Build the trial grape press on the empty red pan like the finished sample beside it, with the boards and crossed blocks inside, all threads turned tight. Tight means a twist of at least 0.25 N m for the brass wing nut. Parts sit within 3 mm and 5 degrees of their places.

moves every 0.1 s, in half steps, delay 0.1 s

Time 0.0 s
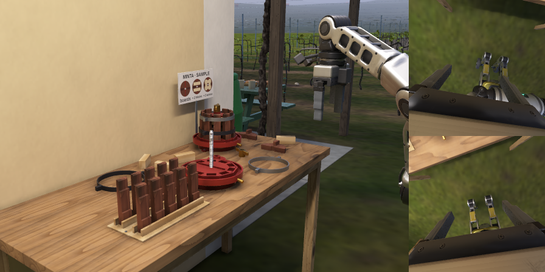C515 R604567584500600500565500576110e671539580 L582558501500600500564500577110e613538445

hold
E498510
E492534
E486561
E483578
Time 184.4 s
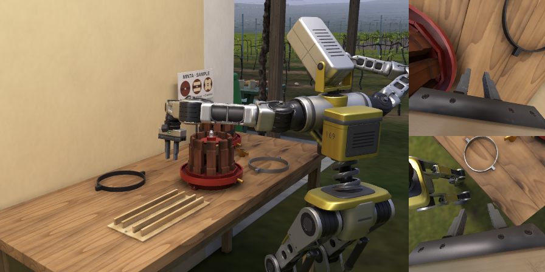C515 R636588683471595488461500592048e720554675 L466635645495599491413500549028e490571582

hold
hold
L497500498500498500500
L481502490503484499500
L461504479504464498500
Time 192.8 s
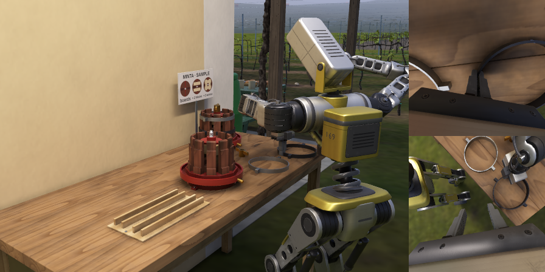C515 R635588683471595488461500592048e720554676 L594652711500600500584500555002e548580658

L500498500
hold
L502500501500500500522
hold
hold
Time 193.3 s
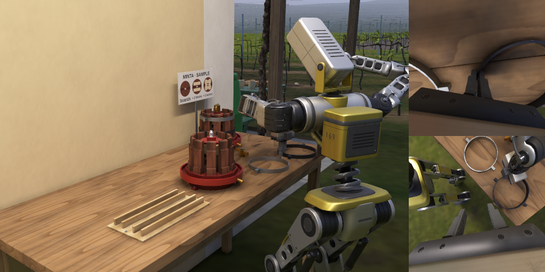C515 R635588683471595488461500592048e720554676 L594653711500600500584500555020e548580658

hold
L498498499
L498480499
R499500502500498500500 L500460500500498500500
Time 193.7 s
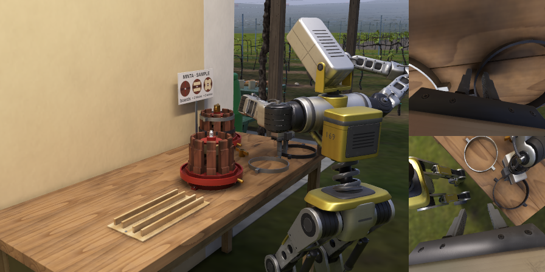C515 R635588683471595488461500592048e720554676 L594653711501600500584499555024e548580658

R499506509501484498500 L501454498497482498500
R498516518502468497486 L503458495493464496500
R499524528503450495500 L504470493493452493500
R498530537504436493500 L507482490493446493500
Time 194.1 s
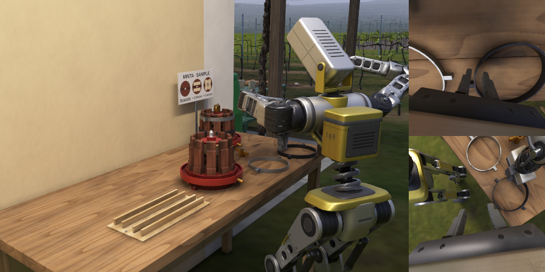C515 R635589685474595485450500587047e718554677 L594644710502600498575499566024e547576657

R498534544507426493500e459488533 L509490487494440491500
R498536547509418494500 L509492487495436490510
R497538548510416495500 L510492485496434488500
R498540551512416496500 L513492484496432488500
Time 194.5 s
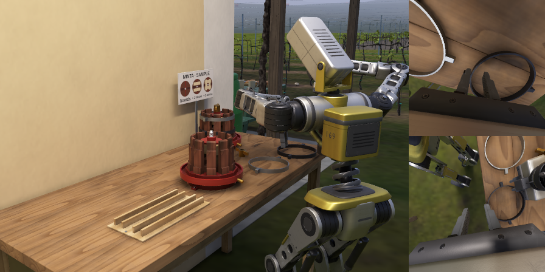C515 R635597694489597479412500548034e710553685 L596640708510599497539499592035e543574656

R497538553513416499500 L512492486497432486500
R495536552512416500500 L510494488499432487500
R494536553511416502500e471510519 L510496488500434488500
R494538553509418504500e477512516 L510496488502436489500e475480486
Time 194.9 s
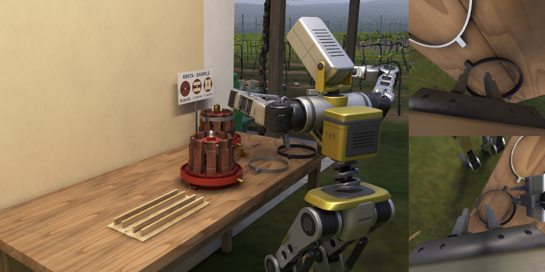C515 R634605705502599484401500487034e701555691 L598639705520598503489499599034e536573654

R494538553511418505500e482514512 L508496488505438489500e478476490
R492538552510416507500 L507496490505442489500
R489538553509416508500 L507498490504444491500
R489536553508416510500 L505500492505446492500
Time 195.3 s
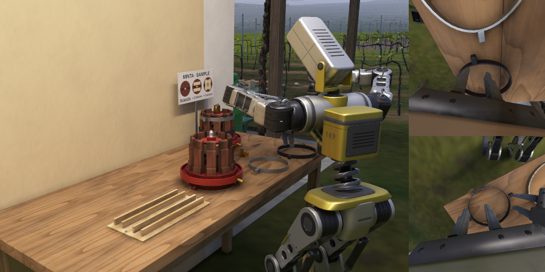C515 R632614717506600494428500431034e697558694 L600638702524596517445499584034e531569651

R490536551505416511500 L504502493507448493500
R489536550503416509500 L503506495506450494500
R489538550502416511500e486522510 L503512495503462495500
R489538550501416510500e485520509 L501514496502476497500
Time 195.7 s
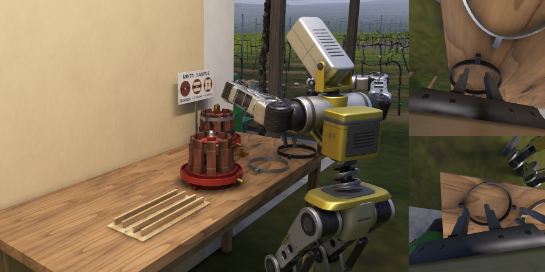C515 R630622728500600499483499401034e695564697 L601639701519593530417499556034e531565650

R490536548501416510500e478522512 L502512497501486498500
R488536547498416511500 L501508498
R490536544496420509500 L500504500500498500500
R494534539496426507500
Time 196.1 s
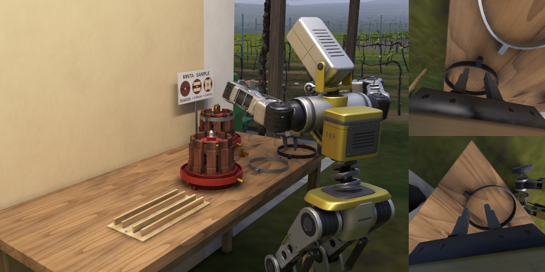C515 R628630739493600496545500410034e690569699 L602641700517593533411500546034e532566651

R495532533496434507500
R495532526496442507500
R496530517498458503500
R498526511499474502500
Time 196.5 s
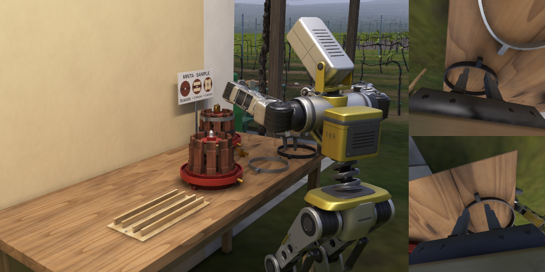C515 R626637746492599488582500443034e681575702 L602641700517593534411500545034e532566651

R500518507500486500500
R501510503500494500500
R500506500500498500500
R500502500
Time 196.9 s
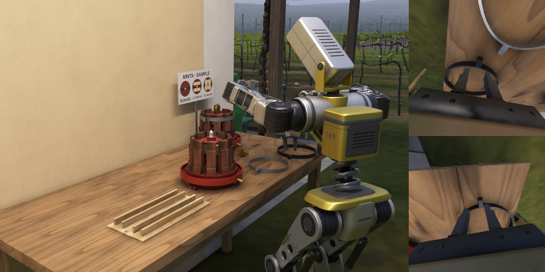C515 R626642748493599486589500455034e678578702 L602641700517593534411500545034e532566651

hold
hold
hold
R502506497500502500500 L495510497500504500500
R505514492500506500500 L489520495500508500500
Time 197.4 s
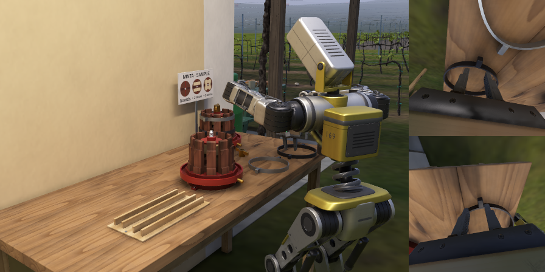C515 R626642748493599486589500455034e678578702 L601641700517593534411500546034e532566651

R507518490500508500500 L489524495500510500500
R504516491500508500500 L491524496500510500500
R504518491500508500500 L494532498500506500500
R504522493500506500500 L497538501e502518504
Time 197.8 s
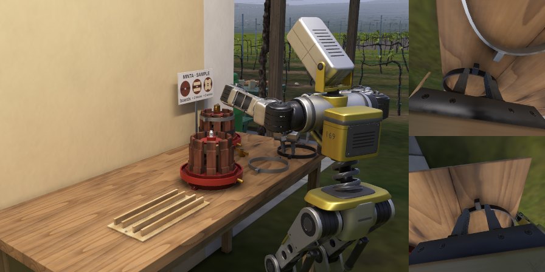C515 R627646746492599487586500450034e681579702 L599647699519593532414500552034e529569650

R502528497500504500500 L500524500e507508504
R501530498 L500508500
R498522499 L500502500
R499508502 L500502500
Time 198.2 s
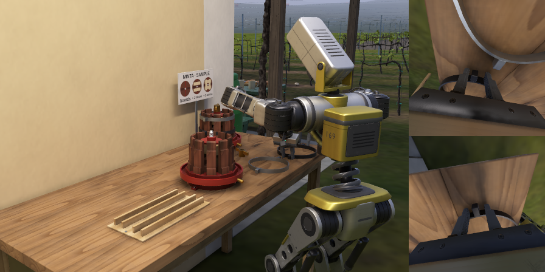C515 R628652745492599487585500447034e681581702 L599651699519593532415500552034e530571651

R500502500
hold
R500500500
R500500500500500500466 L500500500500502500466
hold
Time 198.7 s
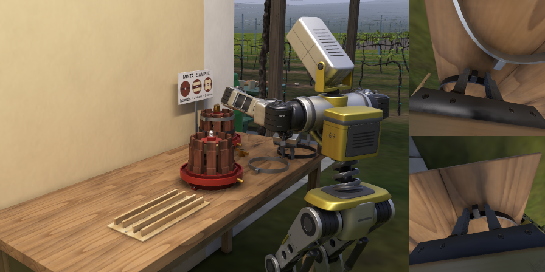C515 R628652745492599487585500447034e681582702 L599652699519593532415500552034e530571651

hold
hold
hold
hold
R500476500 L499476502
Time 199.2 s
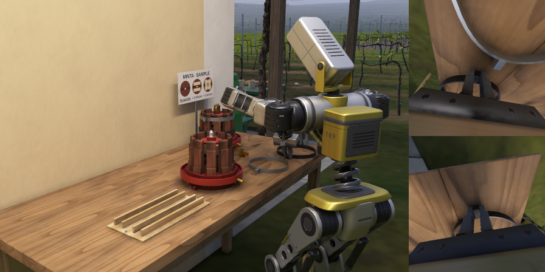C515 R628652745492599487585500447014e681582702 L599652699520593532415500553014e530571651

R498450496500502500500 L493450500500502500500
R488430482500512500500 L472430496502512501500
R477422466500522500500 L444422490500522500500
R464418453500528500500e515452495 L422418487501528498500
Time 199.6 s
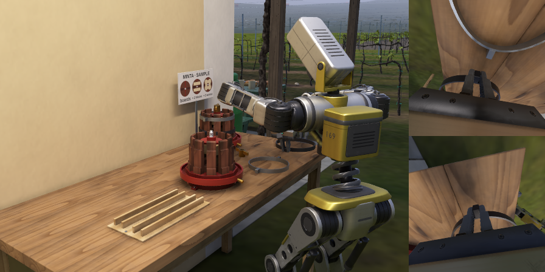C515 R626641743491599488581500442014e683578701 L594641698521593531418499558014e526566648

R456418443500532500500 L411418482501532498500
R451420437499532502500 L408420483500532500500
R448422437499532502500 L409420486500532500500
R446422436497532501500 L411420487500532500500
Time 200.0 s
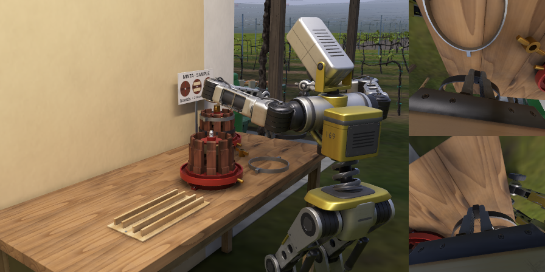C515 R616624730489599491565500424014e686568700 L575623695528593524435500576014e510561634

R445422435497532501500 L411422487501534498500
R443422434499532502500 L414422489503534499500
R441422433499532502500 L416422490502532501500e483488465
R443428437498530503500 L424426491500530500500e492482476
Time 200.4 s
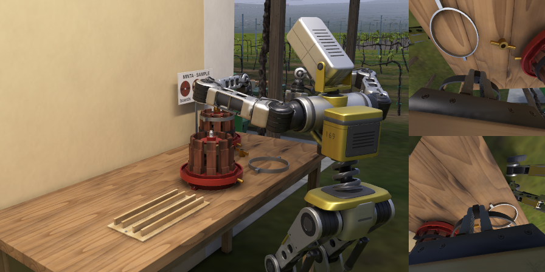C515 R604607716487599494544500410014e682559700 L555606692533593517456500590014e502560621

R449434443498528503500 L433434492500528500500
R459448454499522502500 L448448495500522500500
R468460465499516502500 L462460496501516498500
R482478481 L479478498500508500500
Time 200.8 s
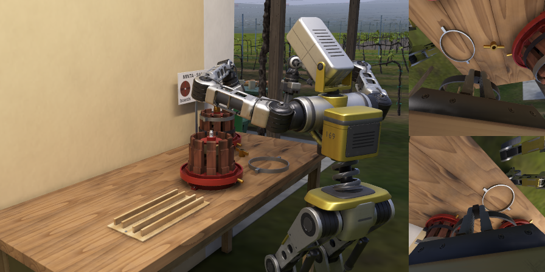C515 R594594705486599496526500403014e674551698 L542593690536593510474500597014e501557618

R493492496499502502500
L502500501500500500500
L502500501
B499500501
B491500510
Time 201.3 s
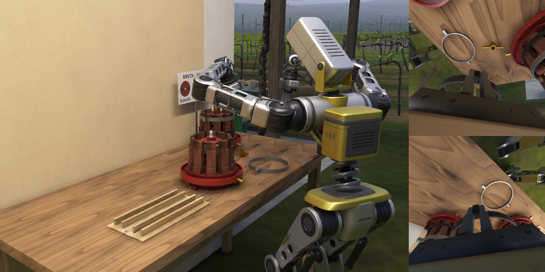C515 R593592703486599497523500403014e672549697 L540592690536593509476500597014e501556617

B477499527
R499496494 B462499544
L501496491 B451498555
R498496496 B447497559
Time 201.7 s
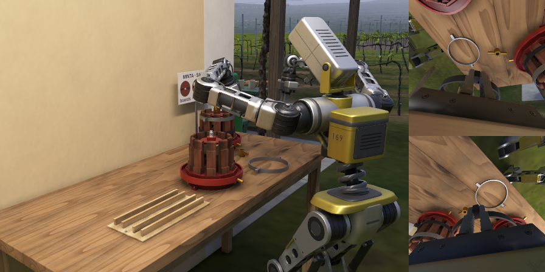C515 R589593693486599495531499405014e668549693 L537592676536593511469500595014e503556600

B450497556
B459498546
R499500501 B473499531
B490500514
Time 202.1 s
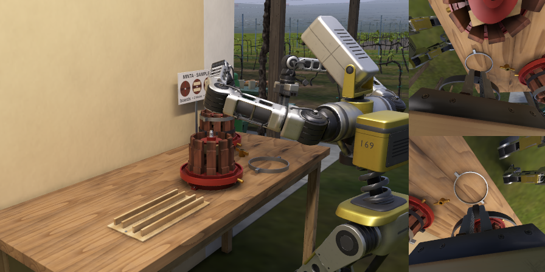C515 R583592666487599493546500411014e661549680 L535591641533593518453500589014e514556561

L501502507 B504500510
R500502506 L501502507 B513500521
R497500500498500501500 B519500538
B525501551
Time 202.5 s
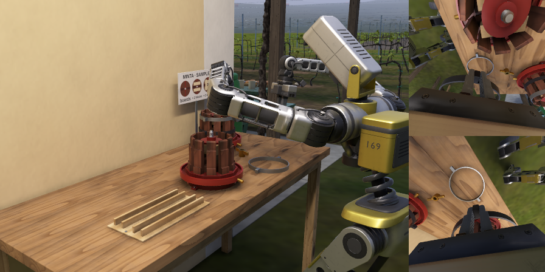C515 R579592664487599492551500414014e656549681 L532592636532593519449500586014e515556555

L499500498 B529502561
B531502568
B532502570
R498496497 L502498499 B531502567
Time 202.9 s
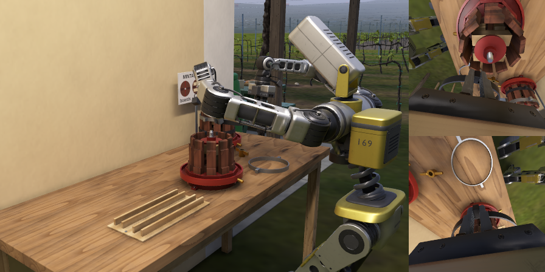C515 R554592660489599490565500424014e627549691 L513592624528593524434500575014e511556542

B529502561
B524502551
R502498499 B518501538
B510500523
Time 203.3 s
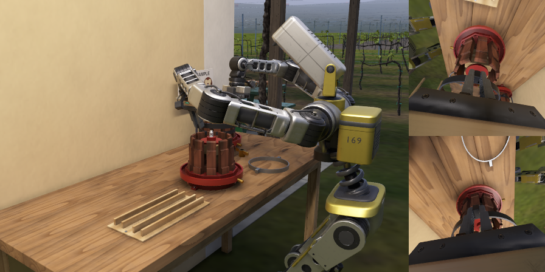C515 R528592652491599488578500438014e594549696 L495592609523593529421500562014e509556528

hold
R502496501 L504498505
L503498503
hold
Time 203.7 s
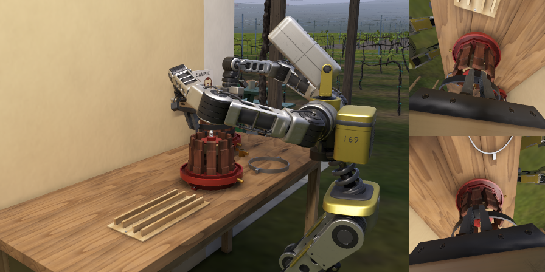C515 R524592650491599488581500441014e588549696 L492592605522593530419500559014e509556525

hold
hold
R499518502500500500500 L499518502
R495538506 L495536506
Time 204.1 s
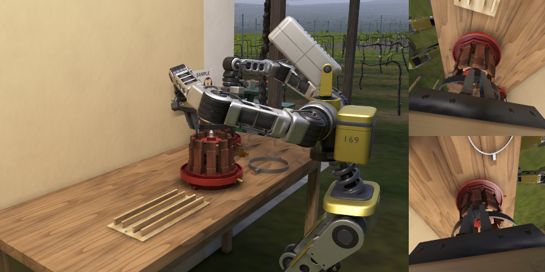C515 R524593650491599488581500441014e588549696 L492592606522593530419500559014e509556525

R497544505 L495542506
R501536502 L499536502
R502522499 L502524499
R500512500 L499512498
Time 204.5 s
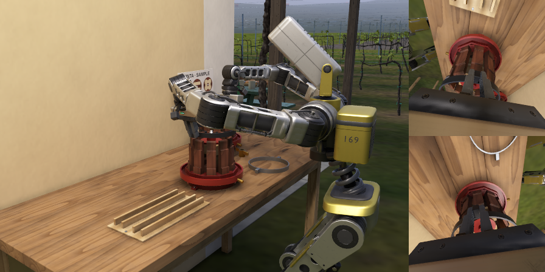C515 R524601651491599488581500441014e588553698 L492601607522593530419500559014e508560525

hold
hold
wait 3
R499502498 L499502496
R498506494502500501500 L498506494502500501500
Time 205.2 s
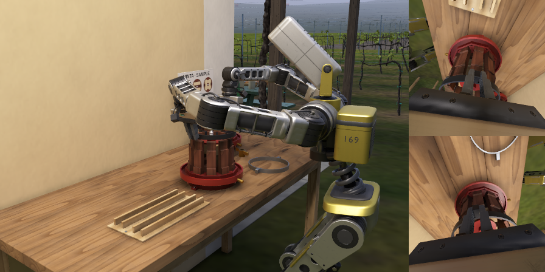C515 R523602651491599488581500441014e587554698 L491602606522593530419500559014e508561524

R501518496 L498518494
R501528498 L499528498
R501534502 L500534500
R500536500 L500534500
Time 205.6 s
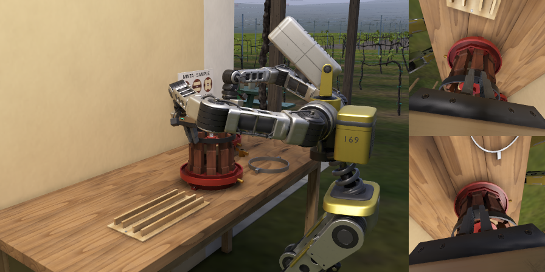C515 R523606650491599489581501441014e587555698 L491606606521593531419499559014e508563523

R502530499 L500528500
R502522499 L500522500
R500516500 L500516500
R500514500 L499514498
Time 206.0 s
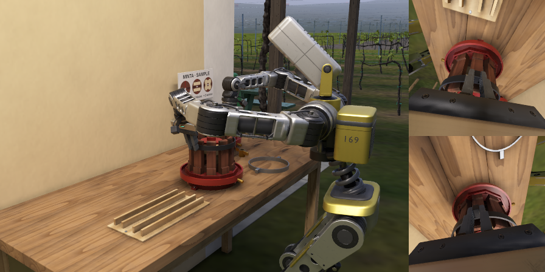C515 R523613650491599489581501441014e586558699 L491613606521593531419499559014e508566522

R500508500
hold
L500498500
hold
R502502499 L500500500
R502516499 L500514500
